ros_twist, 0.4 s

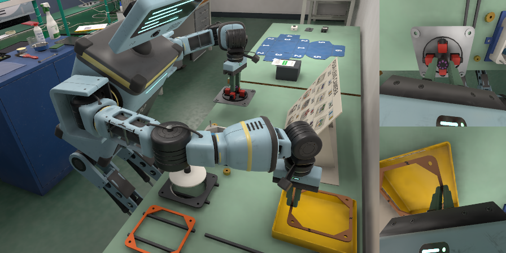R 687 -250 63, 1 1 -100, -100 7 0, 6. L 399 273 131, 0 0 -100, -31 -95 0, 27. Base. Camera 668 -869 700, -33 77 -55, 93 35 -7

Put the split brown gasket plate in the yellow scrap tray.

right_twist: {linear: {x: 0.001, y: -0.005, z: -0.006}, angular: {x: 0.00, y: 0.00, z: 0.00}}
right_gripper: {position: 0.000}
left_twist: {linear: {x: 0.000, y: 0.000, z: 0.000}, angular: {x: 0.00, y: 0.00, z: 0.00}}
left_gripper: {position: 0.000}
cmd_vel: {linear: {x: 0.000, y: 0.000}, angular: {z: 0.000}}
